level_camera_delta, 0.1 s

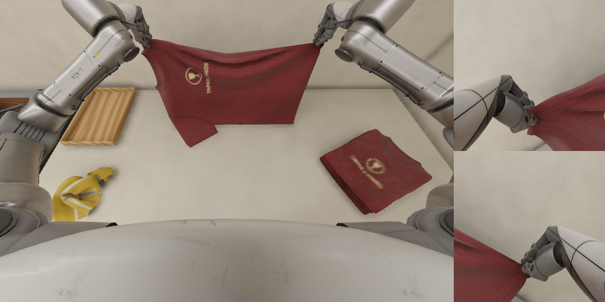R 321 300 618, -1 92 39, 0 -39 92, 0, tips 17 40 135, 25 53 135, 8 52 136, -11 51 132. L -279 305 618, 0 92 39, 0 39 -92, 0, tips 16 -37 134, 25 -53 135, 7 -53 137, -11 -51 132. Base. Head 0 60. Camera 674, 0 87 49, 100 0 0

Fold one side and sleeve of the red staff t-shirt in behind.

R500479510504500500500t505537481i495480490m497488493r500501500 L500479511504500500500t502478492i497511495m499508496r500500500 B500500500 E500500
